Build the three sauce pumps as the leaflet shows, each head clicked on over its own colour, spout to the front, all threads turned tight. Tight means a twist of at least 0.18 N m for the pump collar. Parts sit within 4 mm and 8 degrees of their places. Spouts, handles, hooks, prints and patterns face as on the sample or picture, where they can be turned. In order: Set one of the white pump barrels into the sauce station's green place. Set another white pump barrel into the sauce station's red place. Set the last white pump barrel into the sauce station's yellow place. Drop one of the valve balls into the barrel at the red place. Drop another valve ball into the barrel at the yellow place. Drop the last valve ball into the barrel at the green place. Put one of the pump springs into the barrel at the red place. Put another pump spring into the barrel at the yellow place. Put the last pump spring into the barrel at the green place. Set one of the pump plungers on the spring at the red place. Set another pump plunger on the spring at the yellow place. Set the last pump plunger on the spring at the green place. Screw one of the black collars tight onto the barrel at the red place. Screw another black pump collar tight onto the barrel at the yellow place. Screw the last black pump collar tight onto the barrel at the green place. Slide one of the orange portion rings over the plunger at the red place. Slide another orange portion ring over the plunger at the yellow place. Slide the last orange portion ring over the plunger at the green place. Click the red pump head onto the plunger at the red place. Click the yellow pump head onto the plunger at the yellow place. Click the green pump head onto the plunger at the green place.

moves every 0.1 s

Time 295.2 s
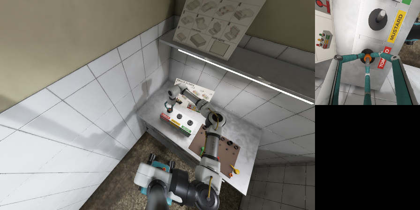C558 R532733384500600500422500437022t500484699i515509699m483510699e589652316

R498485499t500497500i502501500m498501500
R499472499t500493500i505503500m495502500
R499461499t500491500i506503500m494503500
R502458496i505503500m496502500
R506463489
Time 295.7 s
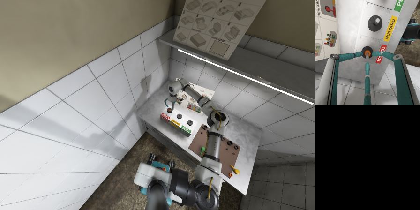C558 R533720383500600501422500437038t500474699i522513699m477513700e590646315

R518473477
R528483464
R537492454500501500500e550491469
R540499449
R541504448499501500500
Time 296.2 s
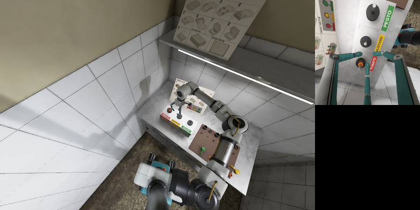C558 R547715366500600501422501438039t500474699i522513699m477513700e608641304

R541507447
R541510448499501500500
R541512448
R541514448499501500500
R540514449
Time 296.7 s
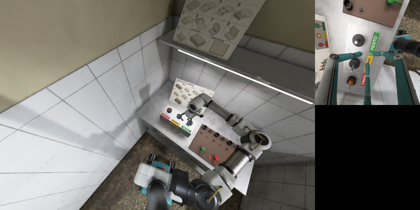C558 R566721344500600501421500439039t500474699i522513699m477513700e628643284

R540515449499501500500
R540516450499501499500
R540518449e528511439
R540519450499501499500e524511437
R539519450499501500500e520511434
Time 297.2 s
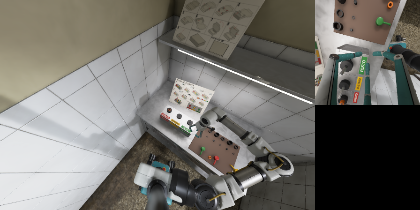C558 R585729322500600501420501440039t500474699i522513699m477513700e642648258

R539520450
R539521450499501500500
R539523451
R538524451
R538525452500501499500
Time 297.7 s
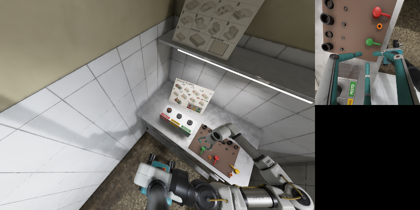C558 R603739300500600500419500441039t500474699i522513699m477513700e647654228

R537527453
R536530454
R534533457500501500500
R530534462
R521531473
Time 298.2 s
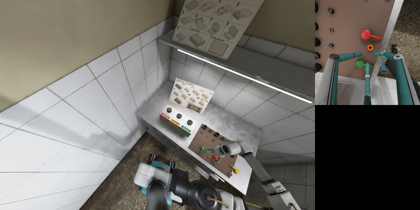C558 R618754282499600501418500442039t500474699i522513699m477513700e643658201

R512525484500501499500
R504515493
hold
R499501499
hold
hold
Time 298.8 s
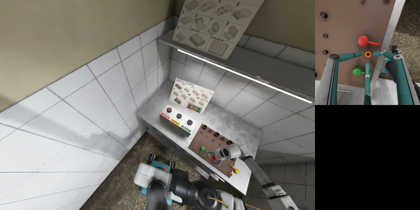C558 R621759279500600500418500443039t500474699i522513699m477513700e642658198

hold
hold
R498508499
R499518499
R499524499
R499522499
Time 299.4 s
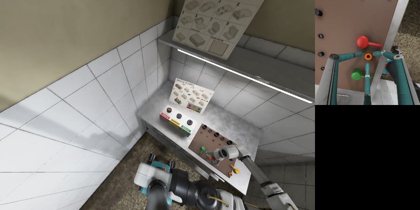C558 R621766279500600500418500443039t500474699i522513699m477513700e642659200

R498514499
R499506499500500500500
hold
hold
Rt500502500i498499500m502499500
R498499500t500504500i496498500m504498500
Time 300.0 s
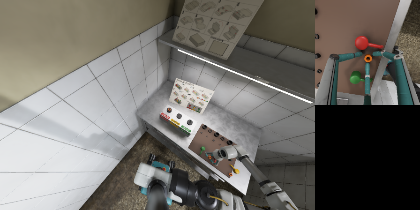C558 R621768279500600500418500443037t500475699i521513699m478513699e643659201

Rt500504500
Rt500504500i496498500m504498500
Rt500504500i496498500m504497500
Rt500504500i496498500m504497500
Rt500504500i496498500m504498500
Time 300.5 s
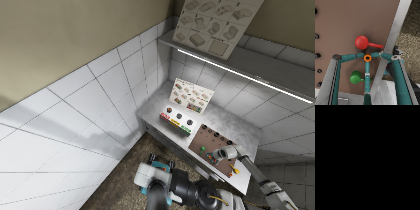C558 R621768279500600500418500443023t500482699i515509699m484509699e643659201

Rt500504500i496497500m504498500
Rt500504500i501500500m504498500
Rt500502499i496497498m504498498
Rt500506497i491494496m509495496
Rt500507497i488493496m510494496
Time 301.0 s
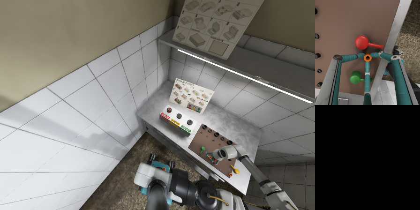C558 R621768279500600500418500443019t500484699i515508699m486508699e643659201

R499498499t500506498i490495497m507496498
R498492500t500505499
R497485502
R492475508m508496497
R486466516
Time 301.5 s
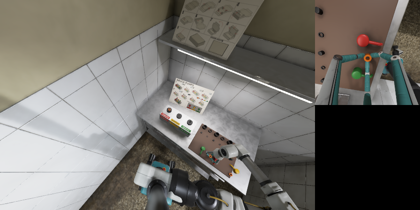C558 R620763281500600500418500443019t500484699i514509699m486507699e643659201

R478460527
R472458534
R468459539t500506498m509497497e510495544
R466460541e509491550
R465462542i490494497e507488554
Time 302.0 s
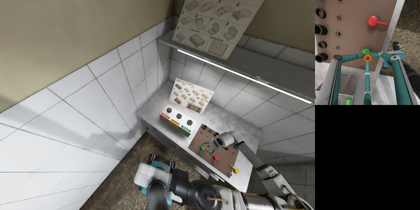C558 R607746297500600500418500443019t500485698i514509699m486508699e646657217

R465464542e503487555
R464466543
R464467544
R463468544
R463469545
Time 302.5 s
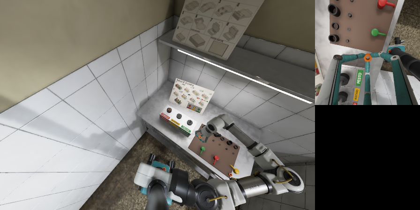C558 R592731316500600500418500443019t500485698i514509699m486508699e646651244

R463470545e485483556
R463472546
R463473547
R462474547
R462476548i489494496m509496497
